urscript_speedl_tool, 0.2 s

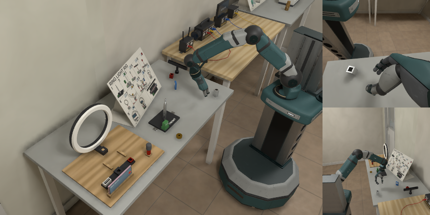R 300 1072 1435, 27 80 54, 35 44 -83, 44, tips 15 17 124, 21 76 126, 4 76 125. Base. Camera 1148, 2 65 76, 100 -3 0

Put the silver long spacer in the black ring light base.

speedl(in_tool([0.050, -0.001, 0.035, -0.27, 0.35, -0.56]), a=5)
rq_move(136)
set_thumb([0.000, 0.000, 0.000])
set_index([0.000, 0.000, 0.000])
set_middle([0.000, 0.000, 0.000])
set_base([0.000, 0.000, 0.00])
